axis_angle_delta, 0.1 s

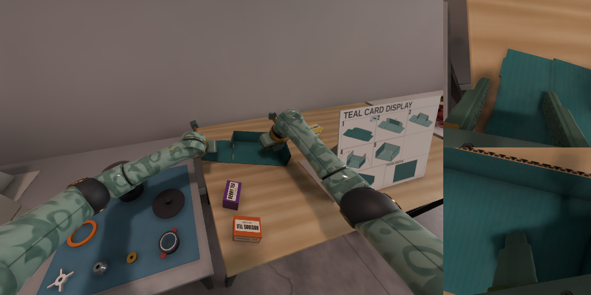R 693 -105 17, 32 19 -93, 51 -86 0, 0. L 668 149 19, 72 -2 -69, 7 -99 11, 62. Base. Head 9 43. Camera 190 13 476, 72 11 -68, 15 -99 0

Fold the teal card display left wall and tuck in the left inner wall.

right position: 0.1 -0.3 -0.9; rotation: -0.73 0.68 -0.13 0.8
left position: 0.2 -1.1 -0.3; rotation: -0.77 0.54 -0.34 0.8; gripper: 6.1
base: 0.0 0.0 0.0
head: -0.1 0.0
